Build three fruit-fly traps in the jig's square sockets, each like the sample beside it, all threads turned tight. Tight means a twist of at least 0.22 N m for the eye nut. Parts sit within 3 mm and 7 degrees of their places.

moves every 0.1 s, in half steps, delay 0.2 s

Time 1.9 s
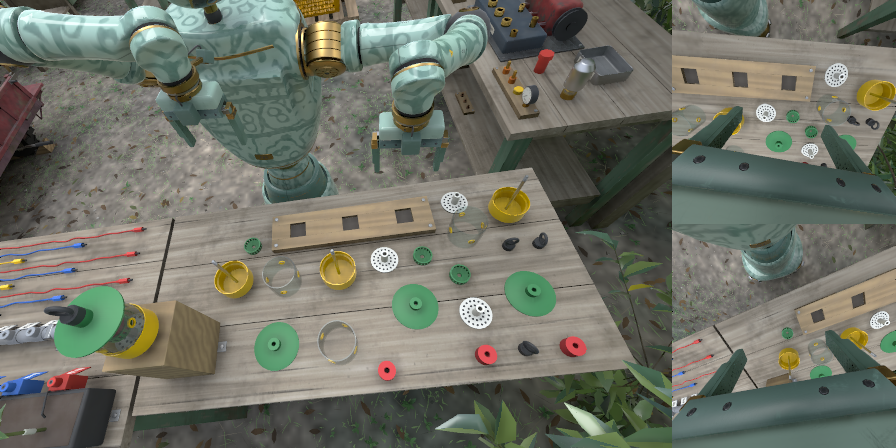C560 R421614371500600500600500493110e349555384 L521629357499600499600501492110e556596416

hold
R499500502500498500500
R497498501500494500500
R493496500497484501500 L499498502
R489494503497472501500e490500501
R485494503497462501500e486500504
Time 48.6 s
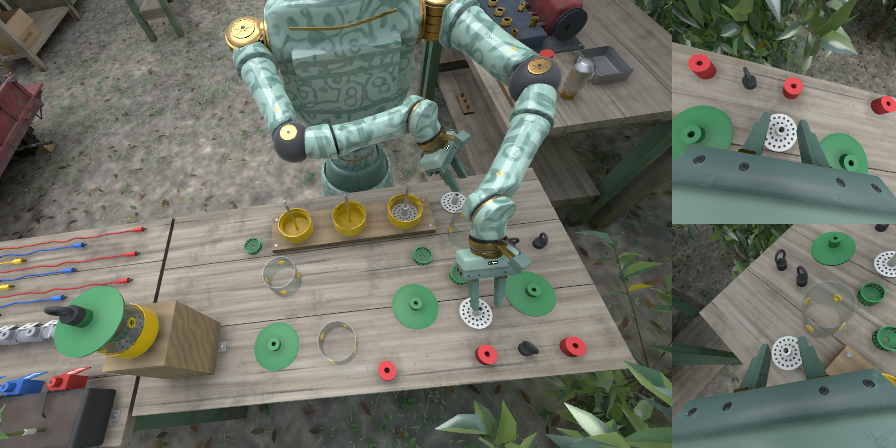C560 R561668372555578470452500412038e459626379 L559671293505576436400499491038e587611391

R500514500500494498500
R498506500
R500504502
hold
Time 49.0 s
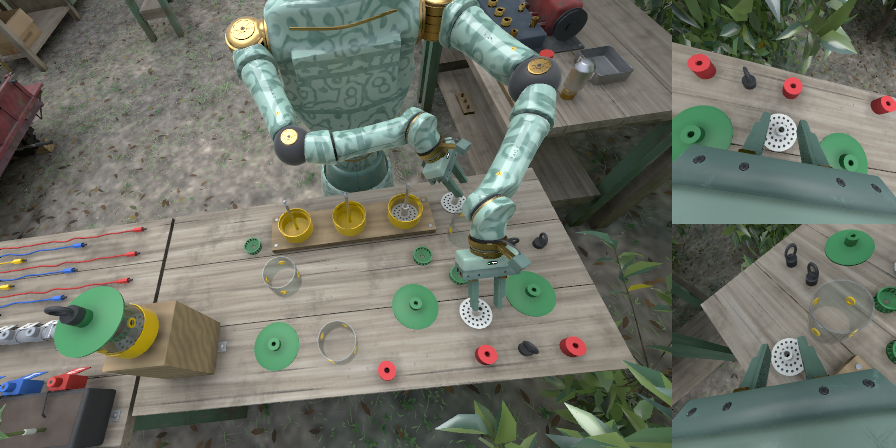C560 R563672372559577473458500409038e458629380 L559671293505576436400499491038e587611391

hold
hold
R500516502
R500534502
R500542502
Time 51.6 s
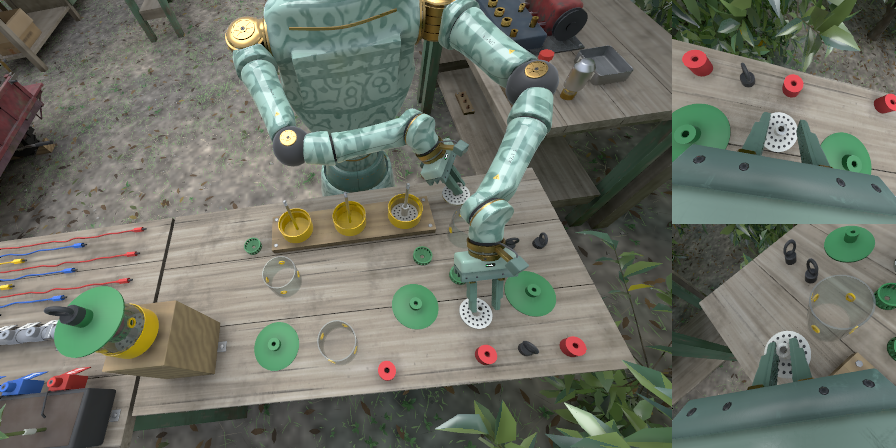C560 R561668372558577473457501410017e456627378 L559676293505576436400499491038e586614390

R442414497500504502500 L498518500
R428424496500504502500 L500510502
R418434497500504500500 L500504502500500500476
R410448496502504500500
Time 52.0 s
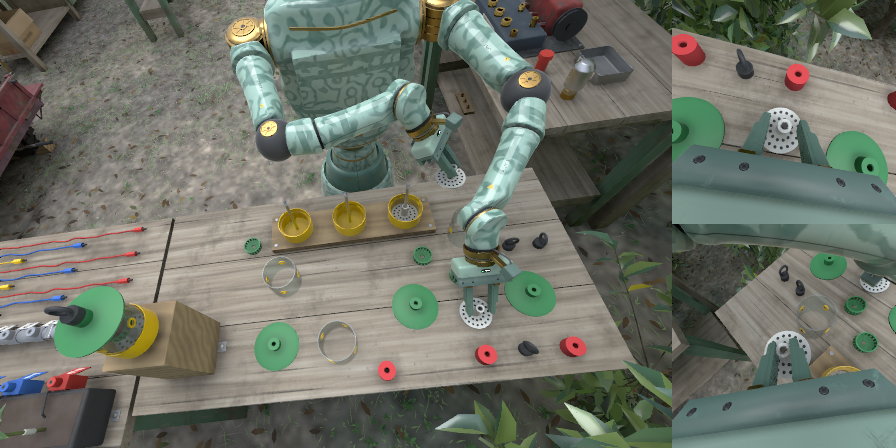C560 R552651372558577471455500411017e450618375 L559681293505576436400499491038e585617390

R406458496502504500500 L500498500
R400468495500504502500
R396476495500504502500e403488504 L500494500
R396484495502504502500 L498476502500498498496
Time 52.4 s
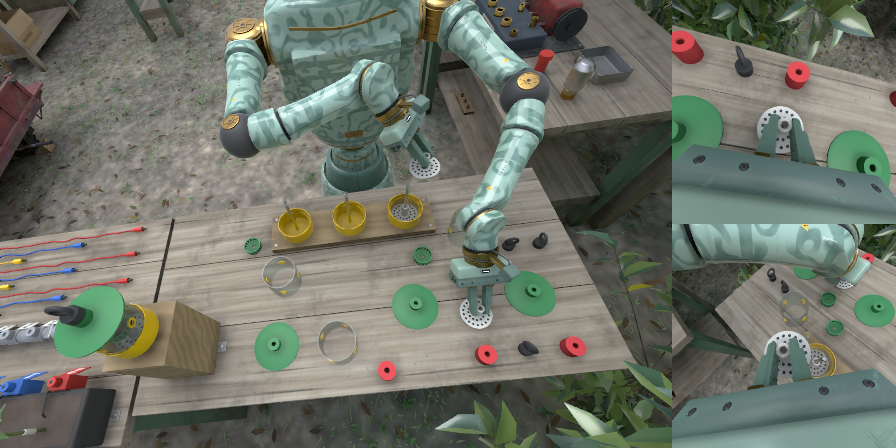C560 R534640371557576470452501412017e433610371 L559682293505576436400499491017e585617390

R394492495502504500500 L495458508
R394496497500504500500 L484444523500498500500e520458506
R394500497500504500500 L468440541500496502500
R394504497502506502500 L450446564
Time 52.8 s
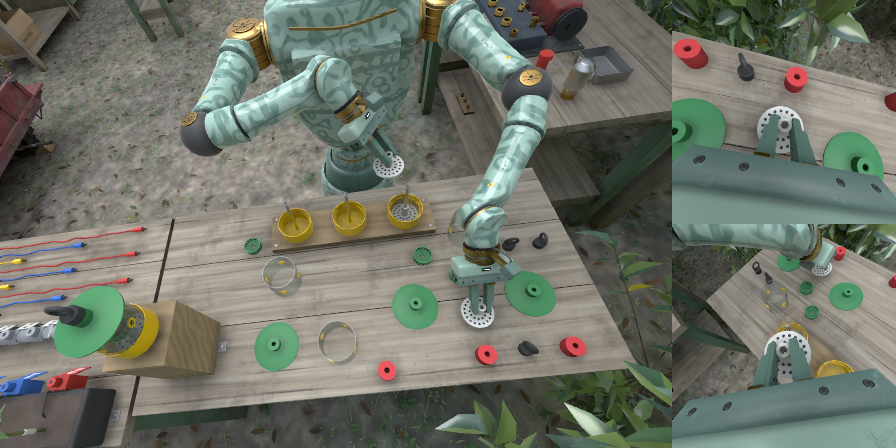C560 R509636369556576468450501414017e406609375 L558677294506576436401499490017e587612391

R394506495 L439456577502496500500
R394508495502504500500 L435458583500494498500
R394510495500504500500 L433460585500494500500
R392510495500504502500 L432460587502494500500
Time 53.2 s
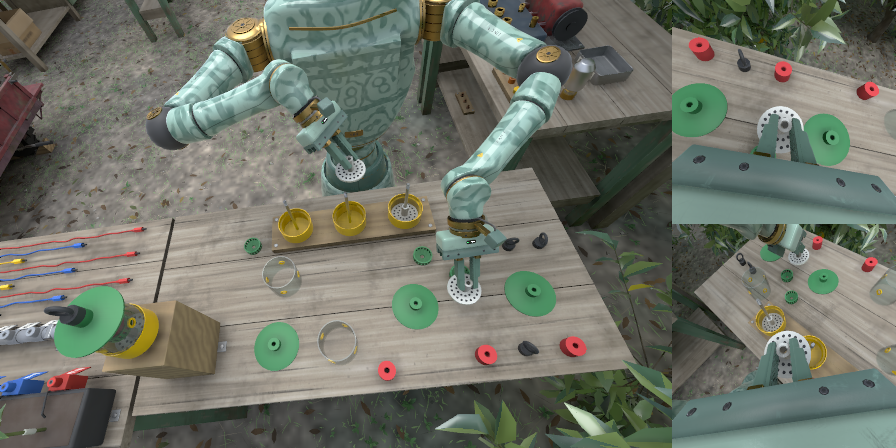C560 R490636368555577466447501415017e389610383 L549667305507576436401499488017e591606393

R398508495500504502500 L434460587502494500500e484456495
R414506497500504500500 L434458587502494500500
R436506499 L433460585502494500500
R458502498 L433460585502494500500
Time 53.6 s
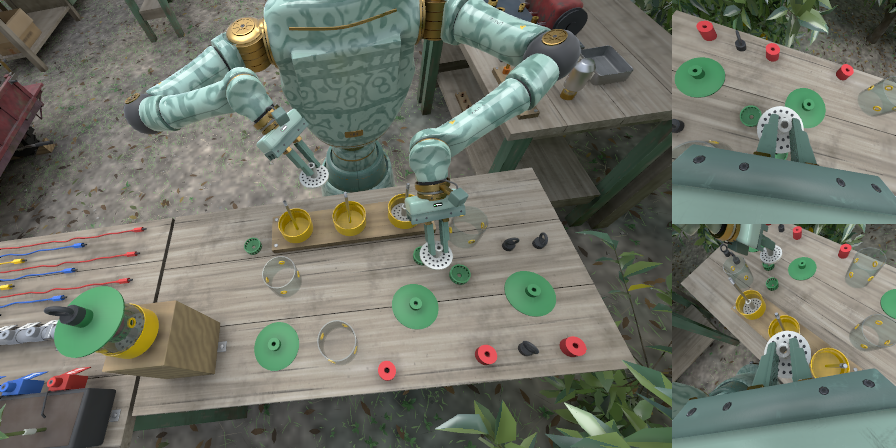C560 R468638367554577465445500417017e369611401 L535658323510576436401499483017e590598393

R476502498500502500500 L433460585502494500500
R490502499 L433460585500494500500
R498504502 L433460585500494498500
L432460587502494498500
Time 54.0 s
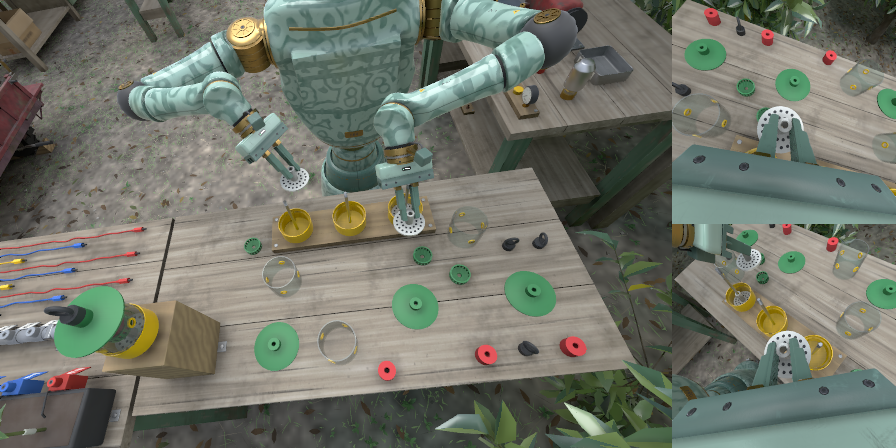C560 R458639366554576464444501417017e362611411 L522650341513576437402499479017e582588391

L435460585502494500500
L448468570
L462476551
L475486532502498500500
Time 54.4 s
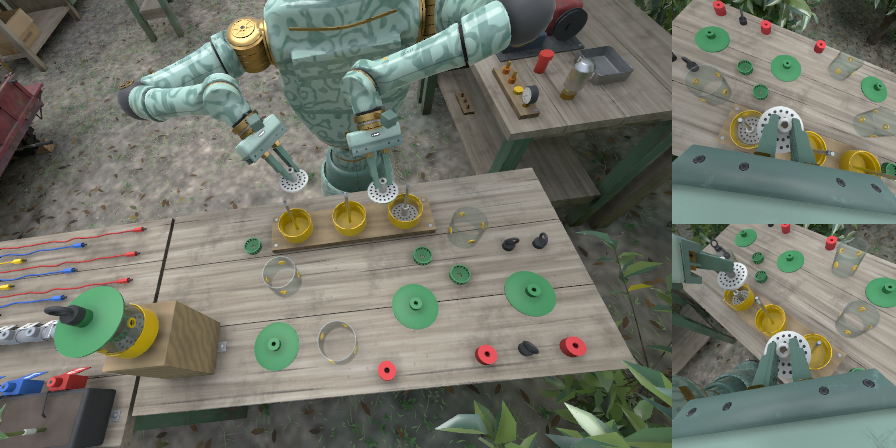C560 R457639366553576464443501418017e361611412 L508642358516576437403500475017e566574390

L484492521
L493498509
L498502504
hold
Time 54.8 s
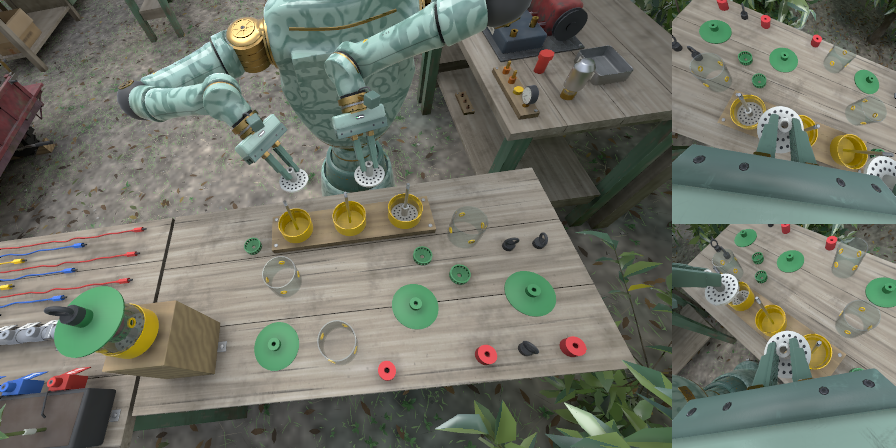C560 R457639366553576464443501418017e361611412 L502638366517577438403500474017e558568392

hold
hold
R490502477 L479500486
R478504454 L456502470
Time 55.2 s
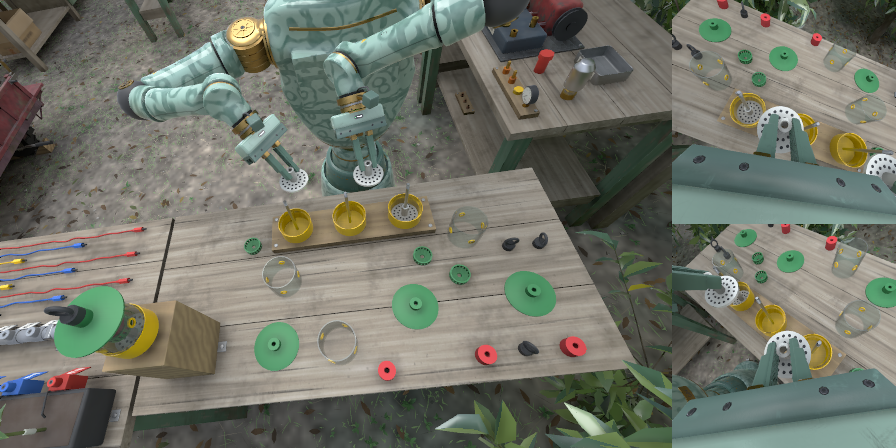C560 R457639366553576464443501418017e361611412 L502639367517577438403500474017e558568392

R471506441 L434506456
R473504445 L428506454
R485506467 L452506470
R495506488 L481506488
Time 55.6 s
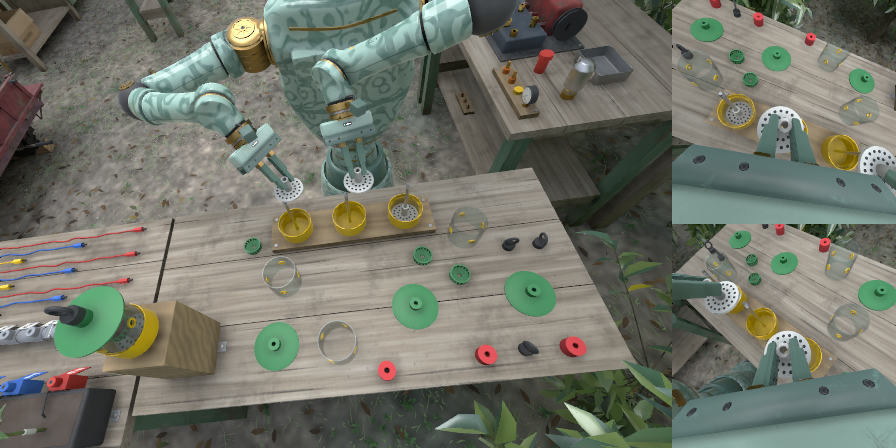C560 R454640358554576464443501418017e361612412 L494639361517577439404500474017e551571390

R500506500 L498508500
R500508502 L502510502
R500514502 L500512502
R500518502 L500516500
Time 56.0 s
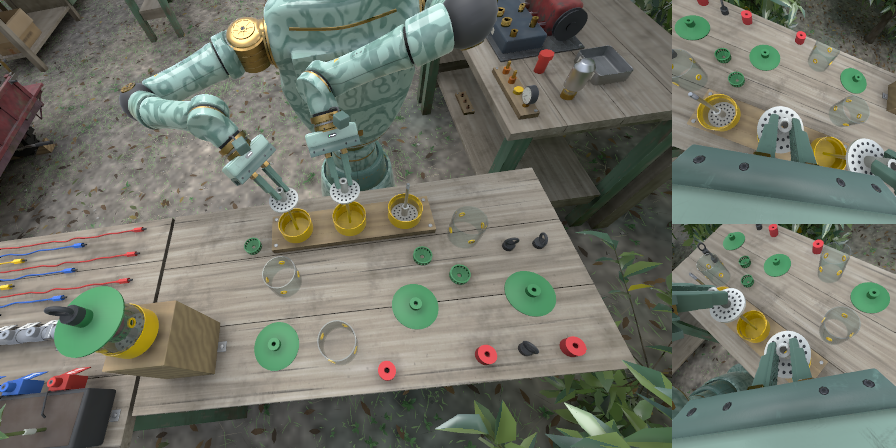C560 R452642354553576464443501418017e362613412 L487641357517577438403500474017e546574389

R500526502 L500526500
R500536500 L500538502
R500554500 L500554502
R500566502 L500566502
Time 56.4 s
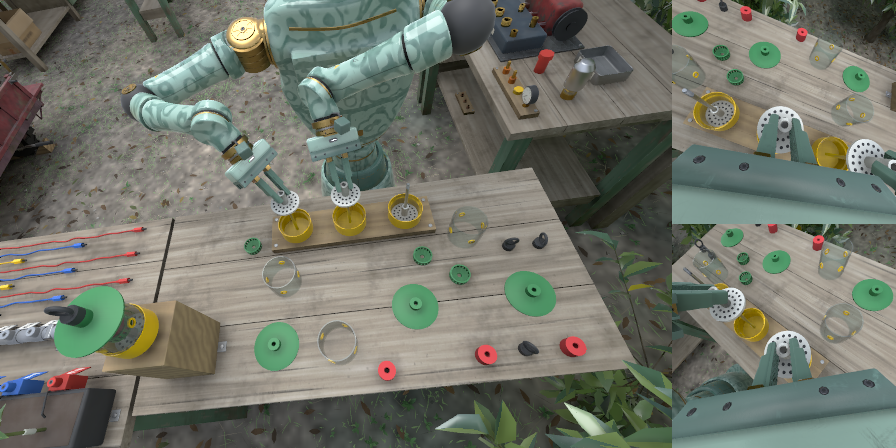C560 R452646354553576464443501418017e361614412 L487645357517577438403500474017e545576388

R500572502 L500572500
R500574502 L500574502
R500576502 L500574502
R500570500 L502570502
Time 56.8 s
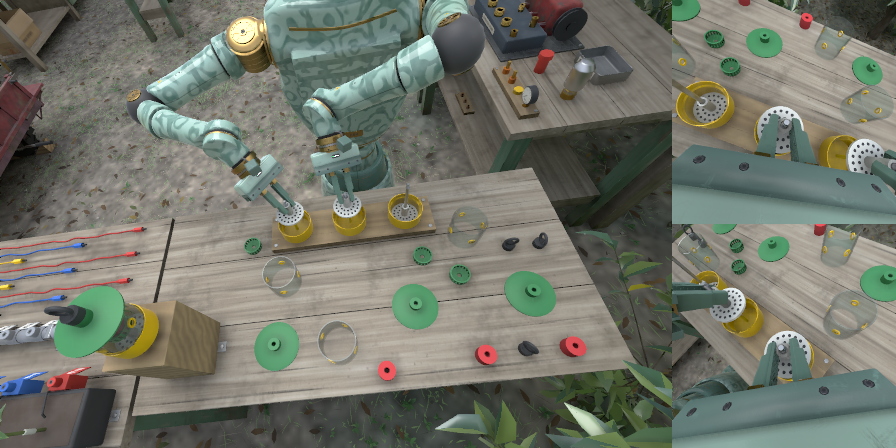C560 R452659354554576464443501418017e361619413 L487658356517577438403500474017e542584385

R500554500 L502556502
R500538502 L500538502
R500522502 L500520502
R500510502 L500510500
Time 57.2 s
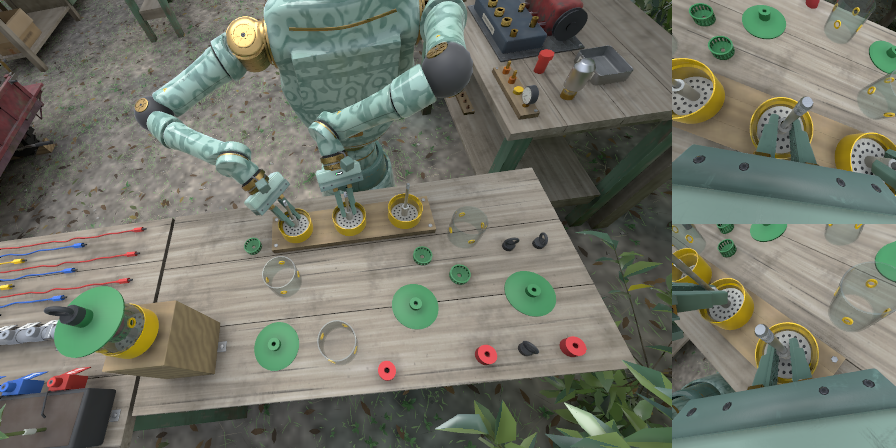C560 R452674354554576464443501418017e362624414 L487673356517577438403500474017e539594383

hold
hold
hold
R500498500500500500521 L502498502500500500521
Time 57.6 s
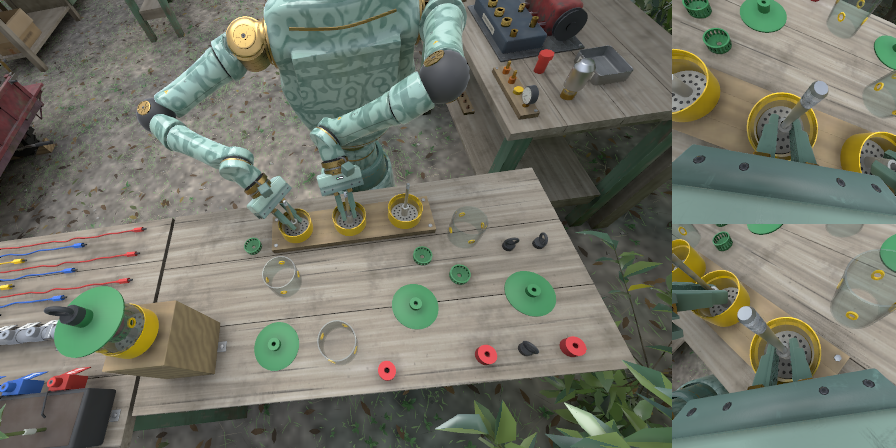C560 R452677354553576464443501418017e363625414 L487676356517577438403500474017e539597383

hold
hold
L500500500
R500488502502502502500 L500488500
R498468504 L500468502
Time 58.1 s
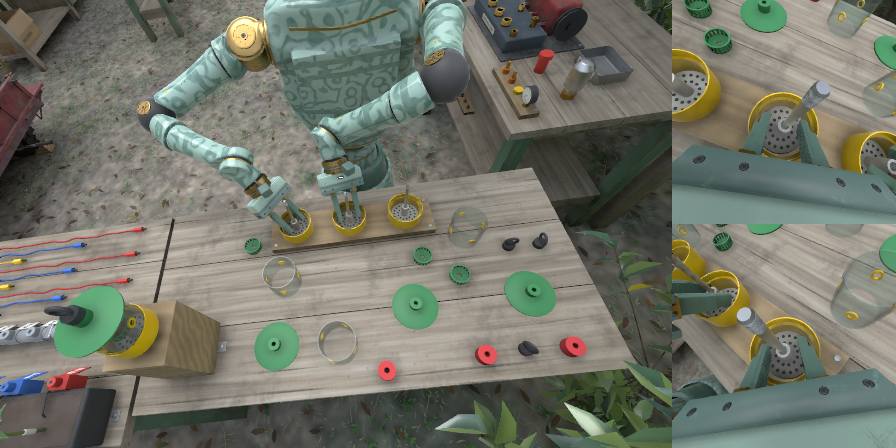C560 R452677354553576464443501418038e363625414 L487676357517577438403500474038e539597383

R481456508503506506500 L500444502
R452458516507514511500 L500424500
R432472520509518511528 L500408500500498500500
R420488517511518511500 L500396502
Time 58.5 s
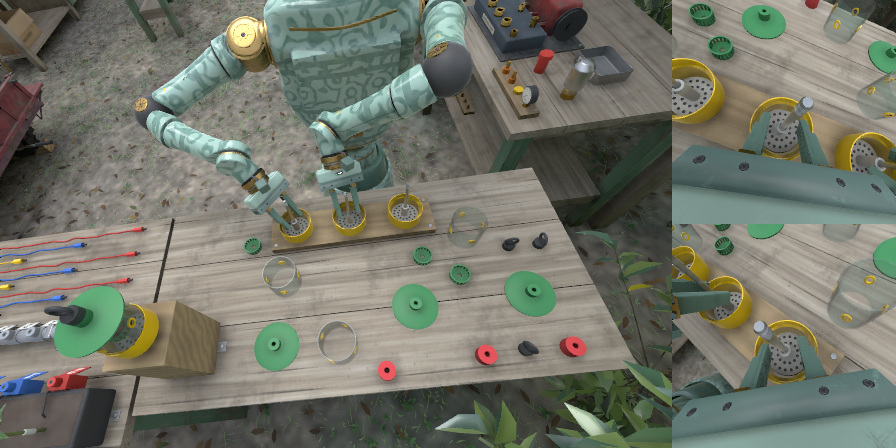C560 R449671355550579463440500420038e360621416 L487668357517577438403500474038e541589384

R418496501511518513500 L515398493502490500500
R419500481511518513500 L538412479504480500500
R429506462513518513500 L563448465506472503528
R440514449513518511500 L580494455508470503500e554506497
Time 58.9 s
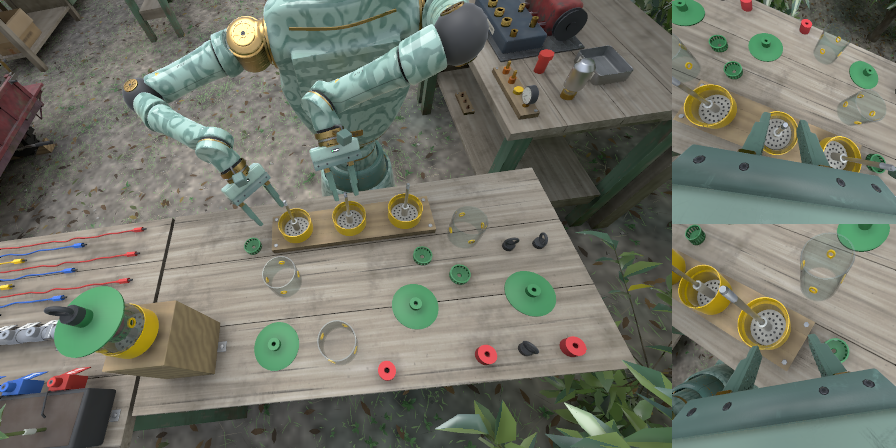C560 R434668357539585464431501428066e357615423 L488649356518577439404500471038e544578387

R454524448511518511500 L589528447508468503500
R467536459511516509500 L591546448506468503500
R480536476507512507500 L588548451504470502500
R491528491504506504500 L586550453506470504500
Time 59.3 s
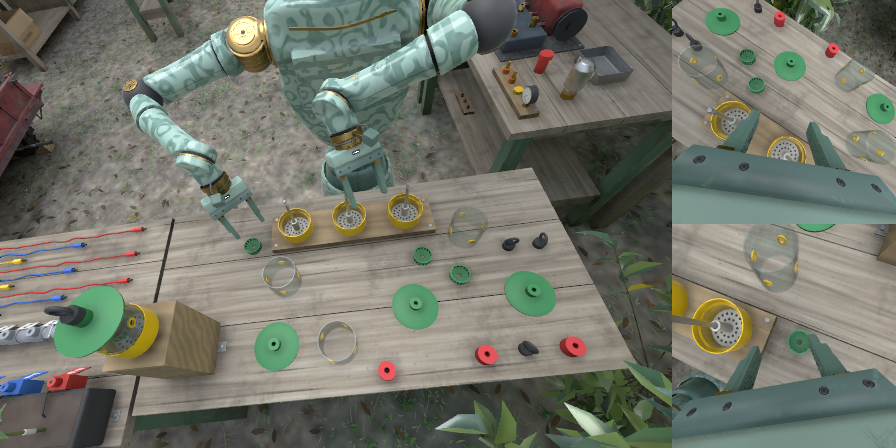C560 R421671347528590467422501437066e358616420 L504646347528581448413500452066e555577387

R498516500502504504500 L586550453506470504500
R500508500 L586550453504470504500
R500504500500500500500 L586550451504470504500
L584548451504470504500
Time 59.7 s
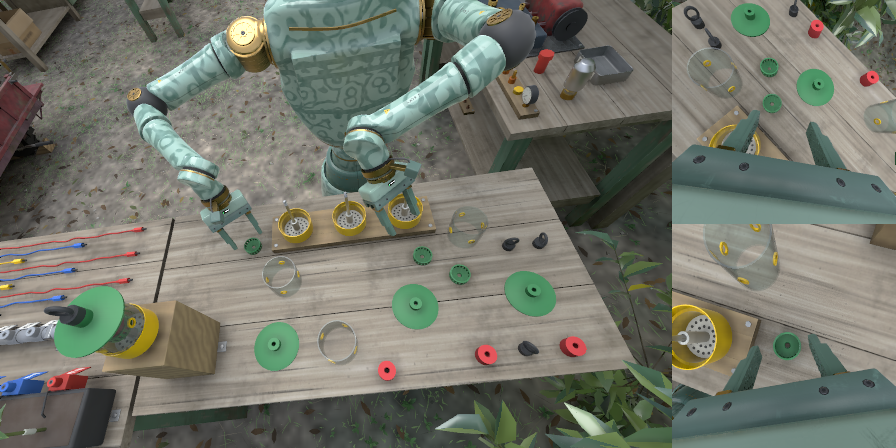C560 R418677344522593470418501442066e360619417 L522657337536584459426500433066e564585385

L584550453503470506500
R500498502 L584550453503470506500
L574544458501474506500
L557532467502480504500
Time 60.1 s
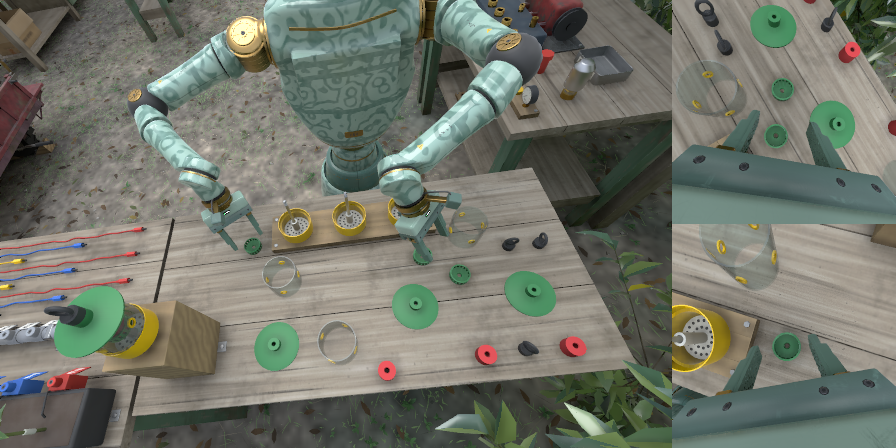C560 R418678344522593470418501442066e360619416 L540667326541587471443500418066e570595385

L538520477500486502500
L521512486500492502500
L511508493
L504504498
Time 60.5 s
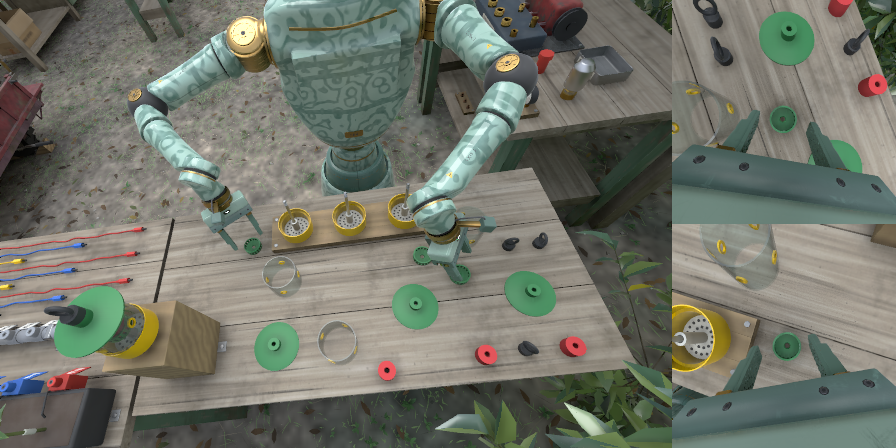C560 R418678344522593470418501442066e360619417 L553675319542588480457500410066e571603384

L500502500
hold
hold
hold
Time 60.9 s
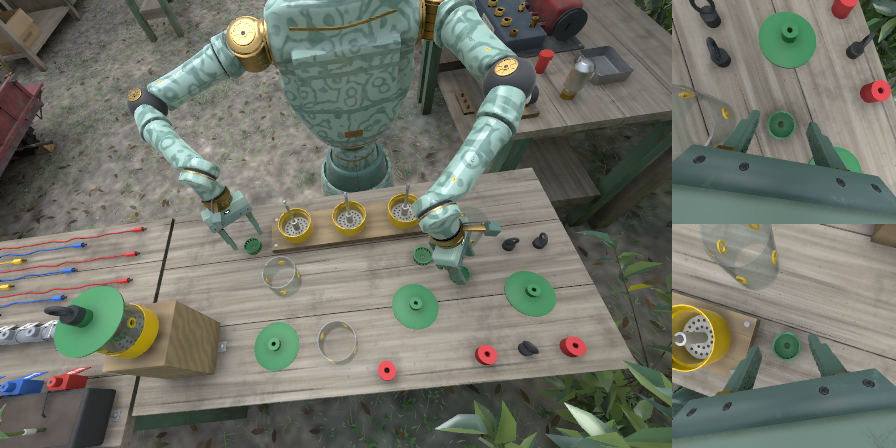C560 R418678344522593470418501442066e360619417 L555677318542589480458500409066e571605384

R500516502 L500514502
R498532502 L500532502
R498540502e502506498 L500540500
R500538502 L500536498
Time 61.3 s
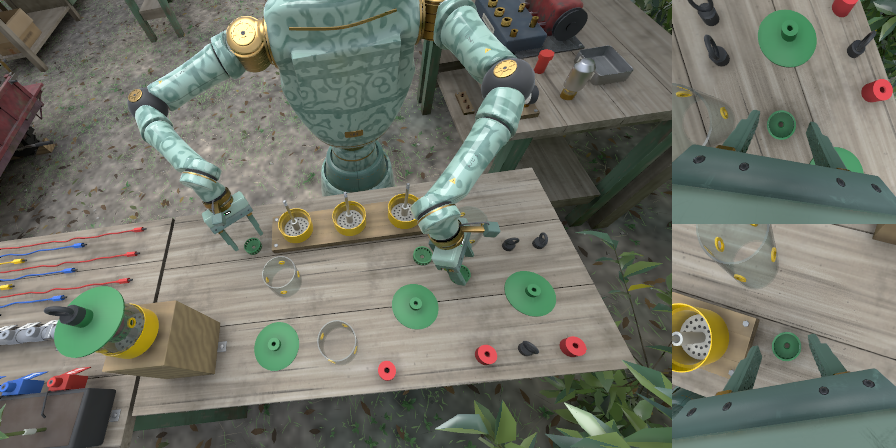C560 R418680344522593470418501442066e360619417 L555679318542589480458500409066e571605384

R500526500 L498528502
R500520502 L500518502
R500510502 L500510502
R500504502
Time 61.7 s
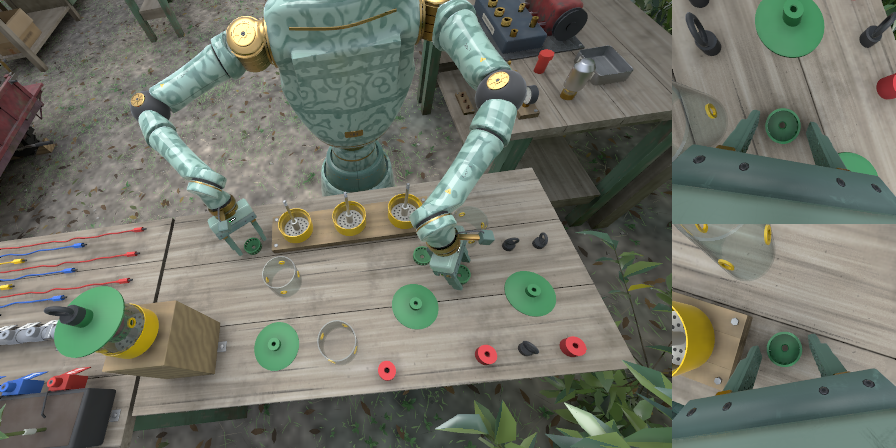C560 R418687344522593470418501442066e361621416 L555686317542589480458500409066e569611384

L500500500
R500500500500500500478 L500500500500498500478
hold
hold
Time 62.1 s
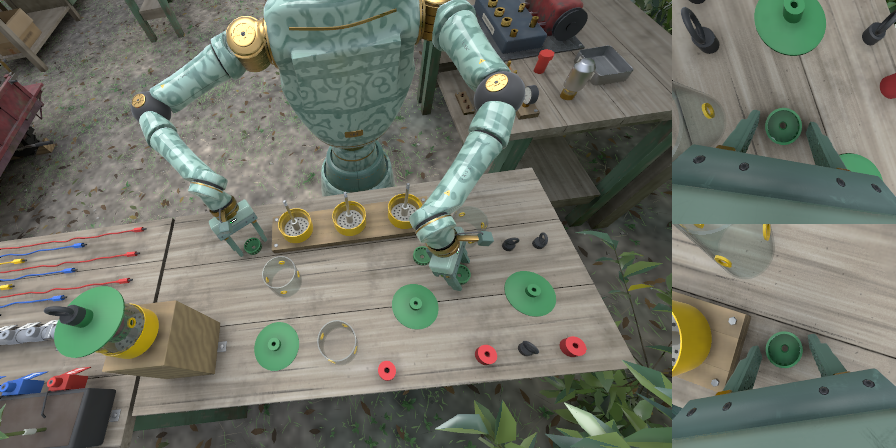C560 R418689344522593470418501442065e361622416 L555687317542589480458500409066e569612384

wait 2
L500498502498500500496
R500496502 L500494502
R500478502500498500500 L500478500500504500500
R504456502500494500500 L500456502500506500500
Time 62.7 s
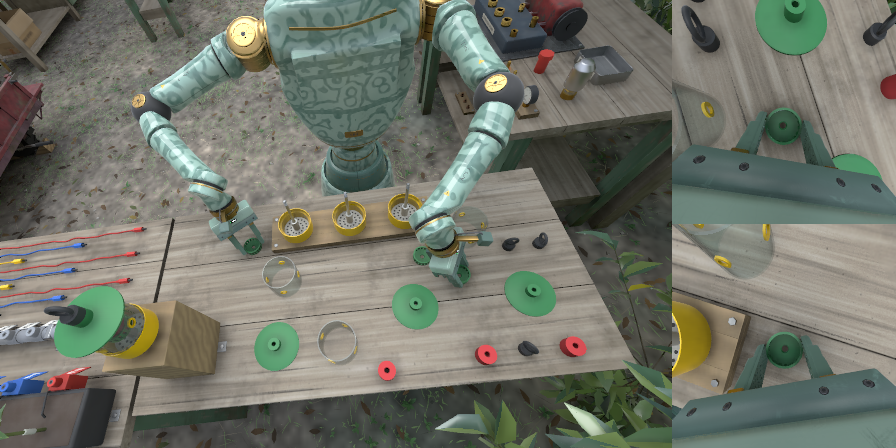C560 R418689344522593470418501442047e361622416 L555687317542589480459499409048e569612384

R512432505500484500500 L495434512500512500500e526448506
R517418508500476500500 L488422521500518500500
R527414512500472500500 L479418536502522500500
R537416515500472500500 L471420552502522500500
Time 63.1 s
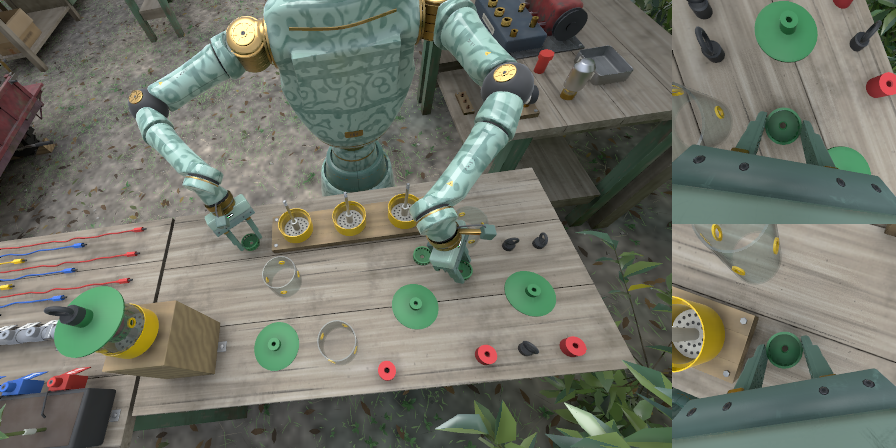C560 R419680345524593471422501438047e360619416 L554679318541588478454499411048e572605384

R545420518500472500500 L464428563500522500500
R548422520500472500500 L460436573502524500500
R554428521502472500500 L457444577502524498500
R554432521502472500500 L455448576502524500500
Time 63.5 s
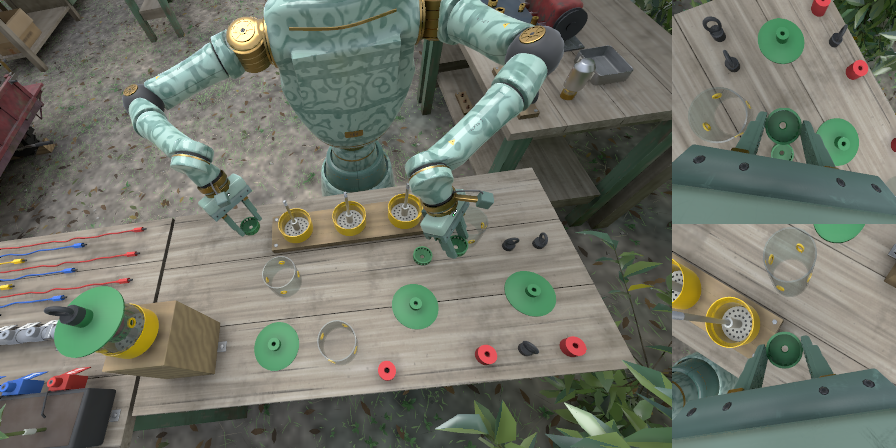C560 R426663347529593476436500423047e360615414 L548663328537588471440498420048e580592389

R548442520500476500500 L455450576502524500500
R539454517500482498500 L455448580502524500500
R525470512500488498500 L455448580502524500500
R516482505500492500500 L453450578502524500500
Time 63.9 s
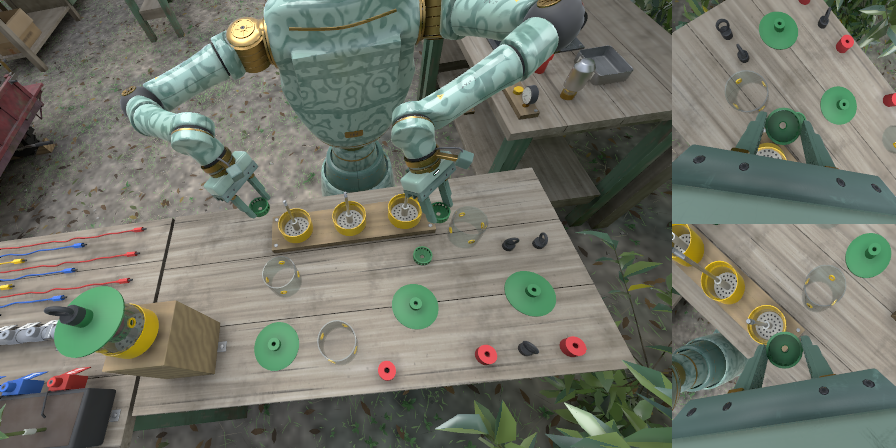C560 R437648352533593483453500412047e364612407 L539651344531588465426499432048e584582393

Re503490494 L453452580500524498500
R502500502 L455460578500522498500
R500502502 L464486563502518500500
L474514544502516500500
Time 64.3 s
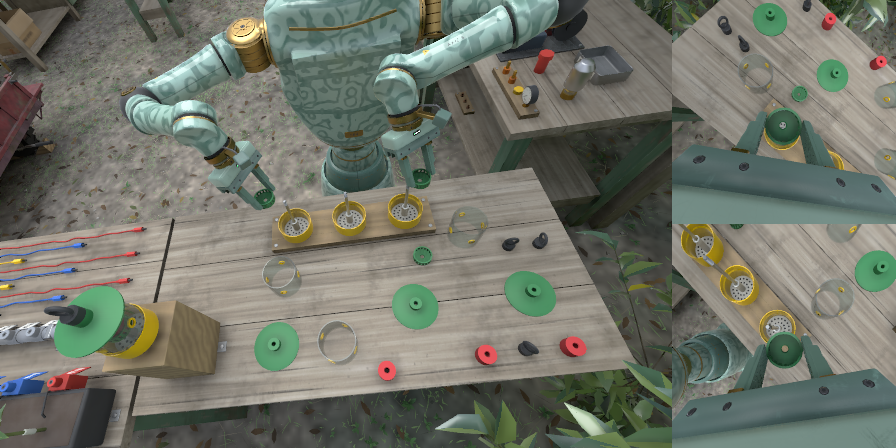C560 R441644353534593485458500409047e366610405 L530641361525588459415499447048e583572398

L486526523502510500500
L495522508502506500500
L498512502
L500506502
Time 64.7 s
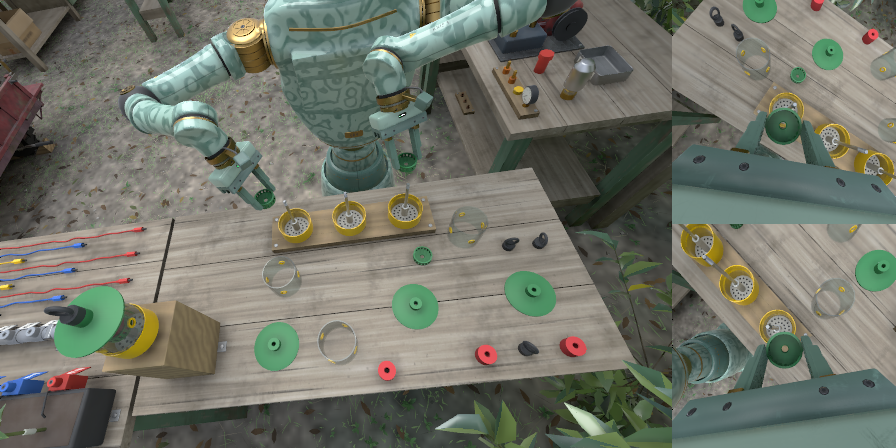C560 R441644353534593485458501409047e366610405 L524641371521588457410500456048e581570397

hold
hold
hold
R520500504 L502502480
